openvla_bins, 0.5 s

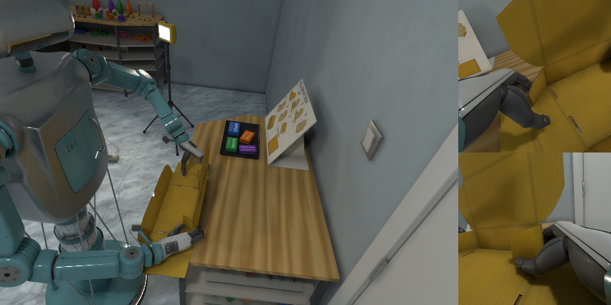R -136 269 950, 23 -9 97, 96 -13 -24, 42, tips 32 22 122, 21 80 125, 5 78 125. L -147 87 1135, -11 97 23, -99 -12 0, 59, tips 15 -10 125, 21 -85 125, 4 -83 125. Base. Camera 818, 9 -78 -62

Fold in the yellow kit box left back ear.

128 128 128 128 128 128 128 128 128 128 128 128 128 128 128 128 113 158 87 128 128 128 154 128 128 128 128 129 128 128 128 128 128 128 128
